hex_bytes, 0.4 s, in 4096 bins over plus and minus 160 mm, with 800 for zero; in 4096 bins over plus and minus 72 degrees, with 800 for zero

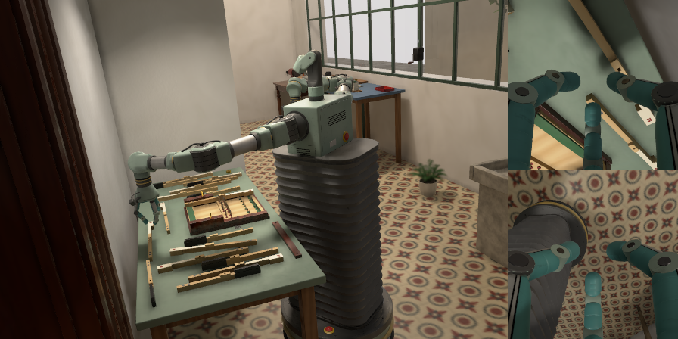R 179 549 2271, 0 100 0, 95 0 31, 32, tips 0 -24 147, 20 12 147, -21 12 146. L -488 667 1529, 0 100 0, -99 0 -16, 31, tips 0 24 147, 20 -11 146, -20 -12 146. Base. Camera 771, -4 31 95, 99 12 0

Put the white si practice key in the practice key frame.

8027FB801800800800C6B80080080080080080080080080086F89D9118008017CAC79800800800800800800800800800800800800
